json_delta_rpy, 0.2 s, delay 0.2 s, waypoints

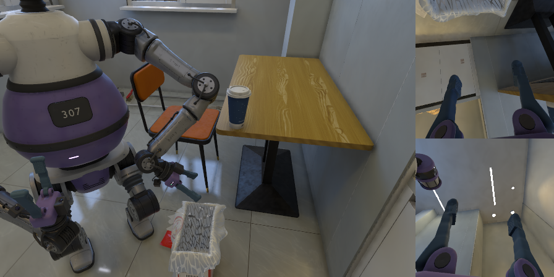R 420 -130 887, 0 0 100, 94 -34 0, 100. L 407 301 613, 33 69 -65, -90 44 1, 100. Camera 983 -32 1261, -69 47 -55, 56 83 0

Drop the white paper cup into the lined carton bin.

{"done": true}
